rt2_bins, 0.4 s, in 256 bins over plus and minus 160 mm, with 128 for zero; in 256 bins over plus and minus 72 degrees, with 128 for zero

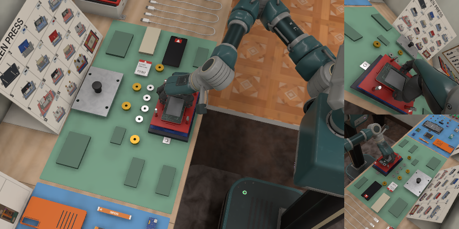R 473 -96 61, 0 -9 -100, 100 1 0, 61, tips 16 10 124, 24 86 126, 7 86 125, -10 42 56, -22 42 51. Base. Camera 351 498 1051, 11 -48 -87, -97 -26 2

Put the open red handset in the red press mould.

0 128 128 128 128 128 128 85 127 109 130 129 138 128 128 139 129 128 128 128 128 128 128 128 128 128
